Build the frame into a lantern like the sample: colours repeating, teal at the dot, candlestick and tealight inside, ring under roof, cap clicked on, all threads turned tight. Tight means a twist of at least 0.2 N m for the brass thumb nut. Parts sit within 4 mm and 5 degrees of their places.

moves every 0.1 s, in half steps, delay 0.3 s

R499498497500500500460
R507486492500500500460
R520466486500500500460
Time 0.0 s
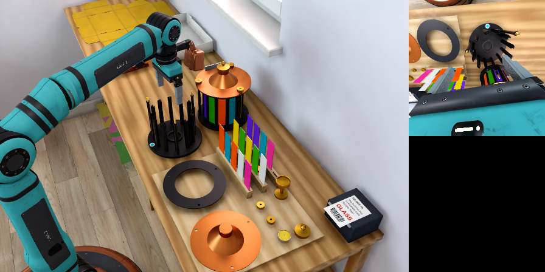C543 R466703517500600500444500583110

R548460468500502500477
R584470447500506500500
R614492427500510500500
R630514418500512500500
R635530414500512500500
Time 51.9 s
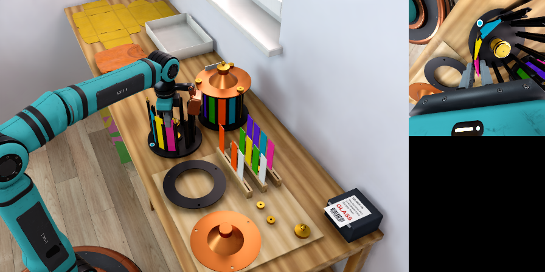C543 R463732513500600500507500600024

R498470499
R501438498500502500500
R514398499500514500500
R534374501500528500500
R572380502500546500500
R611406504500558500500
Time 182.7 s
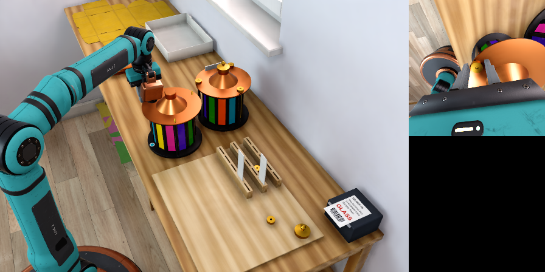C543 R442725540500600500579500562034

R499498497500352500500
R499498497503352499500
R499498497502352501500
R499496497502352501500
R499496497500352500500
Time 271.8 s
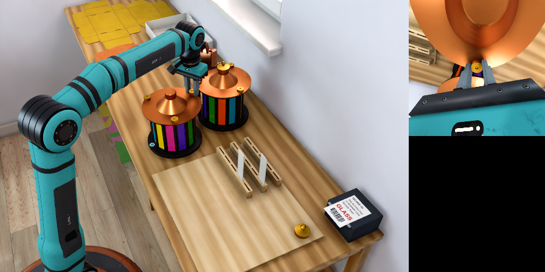C543 R483725547500600500421500561023

hold
R499498497
hold
hold
hold
R499498497500500500500
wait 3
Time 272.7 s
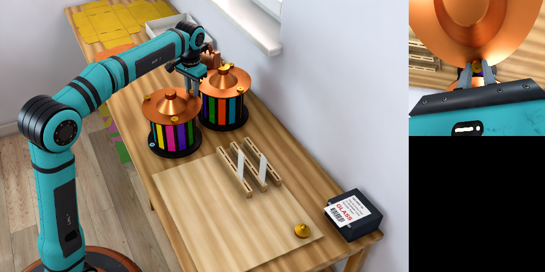C543 R483725547500600500426500567023

R499498497500492500511
R499498497500458500500
R498498496500418500500
R498498496500384500500
R498498496500368500500
R499498497500360500500
R499496497500358500500
R499496497500358500500
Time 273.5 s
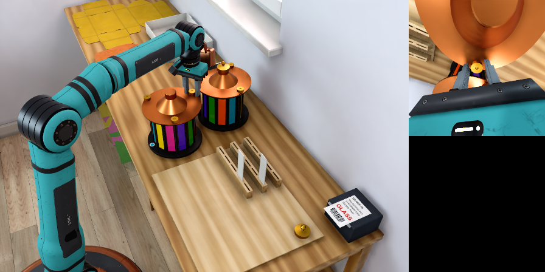C543 R483725547500600500404500529034

R499496497500358500500
R499498497500358500500
R501498498499358502500
R501498498499358502500
R501496498499362502500
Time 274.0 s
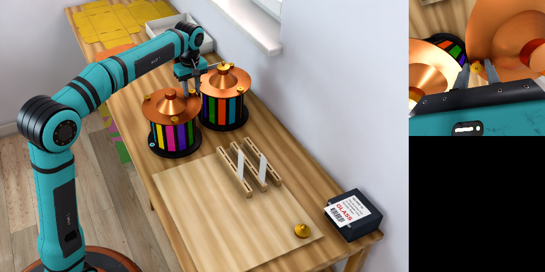C543 R482725547501600500422500437034

R499496497500396500500
hold
R499498497500474500500
hold
hold
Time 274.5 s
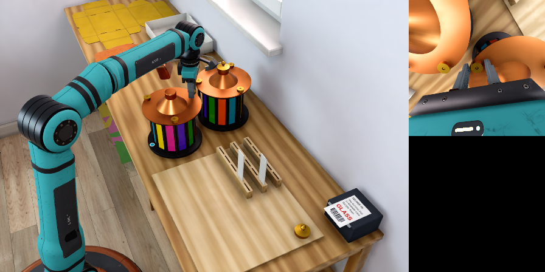C543 R483725547500600500500500400034

hold
R499496497500538500466
R499496497500576500500
R499498497500608500500
R498498496500620500500
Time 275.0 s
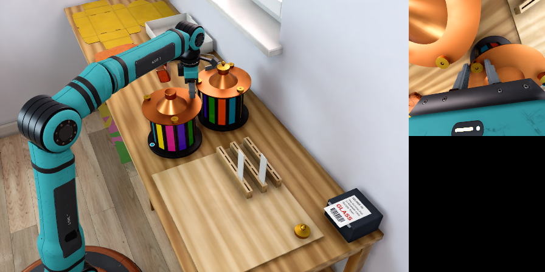C543 R483725547500600500506500400034

R498498496500622500500
R498498496500624500500
R498498496500624500500
R498498496500618500500
R498498496500586500500
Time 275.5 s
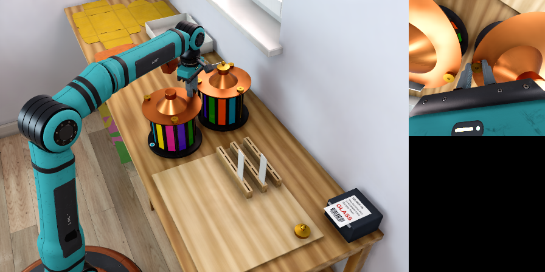C543 R483725547500600500438500422023

hold
hold
hold
hold
hold
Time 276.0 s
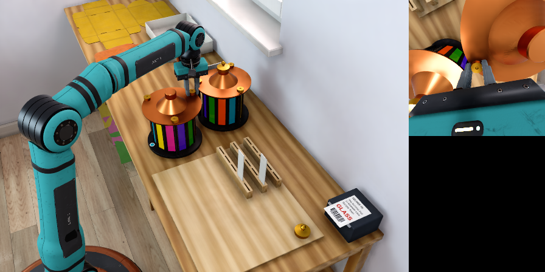C543 R483725547500600500404500472023

R498498496500538500500
R498498496500568500500
R498498496500568500500
hold
hold
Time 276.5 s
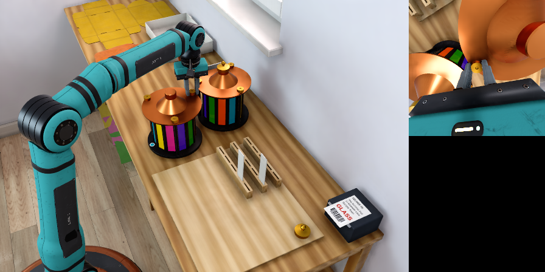C543 R483725547500600500402500483023

hold
hold
hold
R499498497500500500500
hold
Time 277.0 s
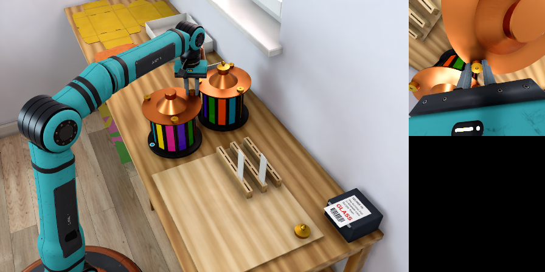C543 R483725547500600500400500507023

hold
hold
R499498497500500500515
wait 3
R499494497
R500476496
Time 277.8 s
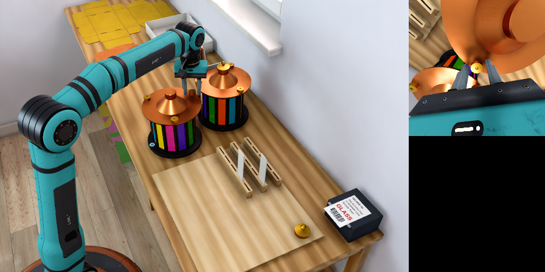C543 R483725547500600500400500507038

R504452489
R527444458
R553450420500498500500
R577468385500496500500
R590484367500494500500
R594496360500494500500
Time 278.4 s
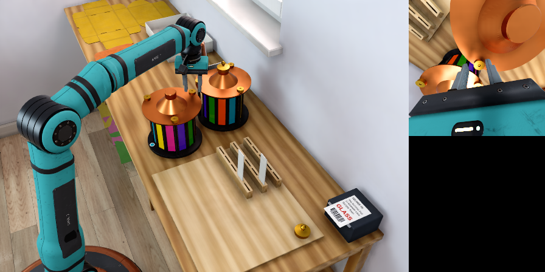C543 R486718542500600500400500506038

R595502359500492500500
R598508358500492500500
R598512358498492499500
R598514358499492497500
R596516357499492497500
